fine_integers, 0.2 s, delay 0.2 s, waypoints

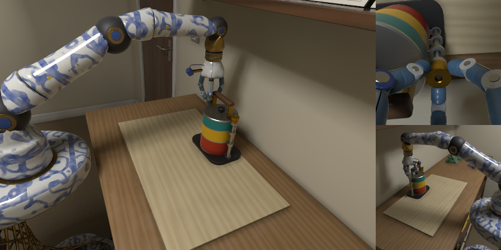R 689 34 205, 4 3 -100, 56 83 5, 23, tips 0 -18 148, 17 10 148, -17 10 148. Base. Camera 242 -639 589, 39 74 -54, 90 -44 5
68950,3427,20472,9031,29721,618,2307,0,-1841,14823,1713,1008,14847,-1748,1034,14791,0,0,0

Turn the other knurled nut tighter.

68998,3504,20405,12455,28428,551,663,0,-88,13705,-542,-291,13215,433,-339,13266,10,13,8
